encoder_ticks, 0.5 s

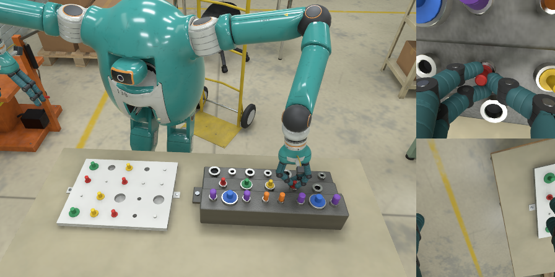R joints 95 94 -61 127 113 -95 -32, 340 -286 276, 0 0 -100, 0 100 0, 126, tips 0 -75 146, 12 74 147, -12 74 147. L joints 103 115 -120 110 -93 57 -65, 321 571 84, 7 15 -99, 17 -98 -14, 0, tips 0 8 144, 12 -11 147, -12 0 143. Torso joints 469. Base. Camera 960 457 830, -71 -17 -69, -23 97 0
3133,3112,1356,3498,3331,967,1689,126,0,-75,146,12,74,147,-12,74,147,3221,3352,680,3296,993,2700,1304,0,0,8,144,12,-11,147,-12,0,143,469,0,0,2048

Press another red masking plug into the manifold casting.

3133,3114,1357,3499,3332,967,1689,126,0,-75,146,12,74,147,-12,74,147,3223,3356,688,3298,997,2713,1302,0,0,5,143,12,-2,144,-12,2,143,469,0,0,2048
